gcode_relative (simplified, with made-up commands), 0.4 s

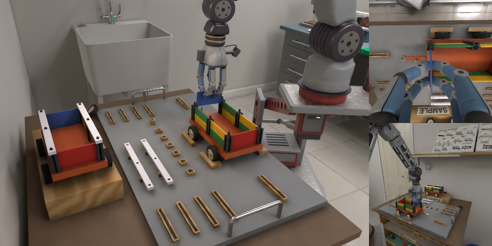R 431 -403 156, 3 -5 -100, 86 50 0, 0, tips 18 -5 146, 18 8 146, -18 8 146, -18 -6 146. Base. Camera 1342 -412 546, -87 -7 -48, -8 100 1

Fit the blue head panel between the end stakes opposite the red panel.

G91 G1 X0.8 Y-2.3 Z-25.5 A3.0 B1.0 C0.0 S0.0
